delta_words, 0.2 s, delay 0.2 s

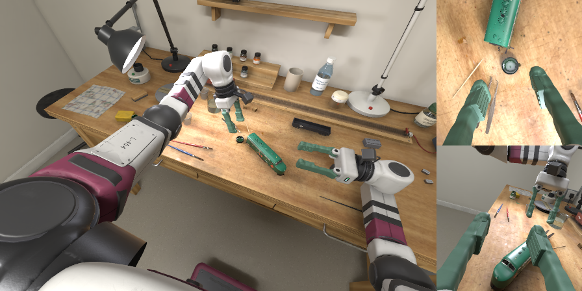R 233 412 297, -95 0 32, 32 0 95, 46. L 63 463 472, 30 94 -16, -47 0 -88, 50. Camera 1446, 0 78 62, 100 0 0

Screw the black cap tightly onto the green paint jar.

R right 0 L right 11 down 30 near 6 cw 1 close 11
